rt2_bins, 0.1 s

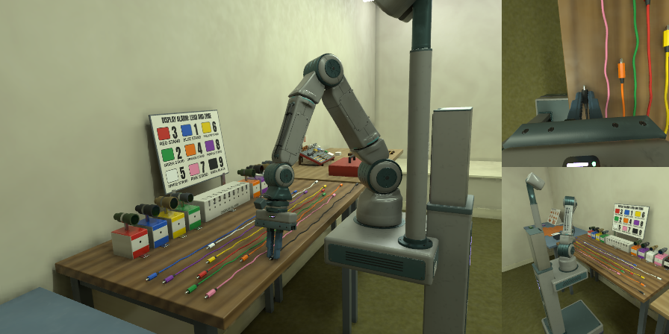R 257 372 14, -2 25 -97, 100 5 0, 11. Base. Camera -228 1176 440, 55 -81 -18, -83 -55 -5

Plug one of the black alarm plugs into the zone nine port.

0 128 128 130 128 128 128 255 128 128 128
